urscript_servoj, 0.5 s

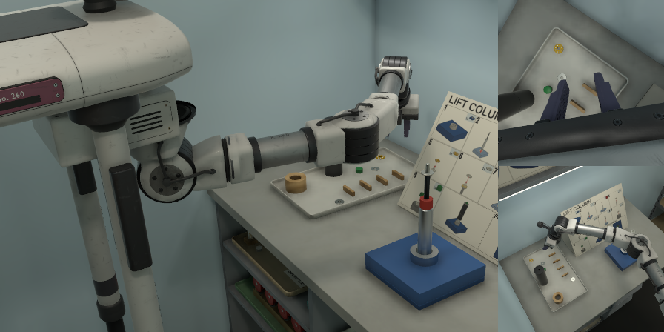R joints 22 90 -87 66 -90 66 -2, 941 191 129, 32 33 -89, 72 -70 0, 38. Torso joints 613. Base. Camera -106 -1036 819, 40 81 -43, 87 -48 -8
servoj([0.3893, 1.5663, -1.5205, 1.1514, -1.5751, 1.1447, -0.0413])
rq_move(168)
set_torso([0.613])
set_base([0.000, 0.000, 0.0000])

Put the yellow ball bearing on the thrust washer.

servoj([0.0689, 1.4565, -1.5052, 0.7052, -1.5250, 1.0779, -0.3849])
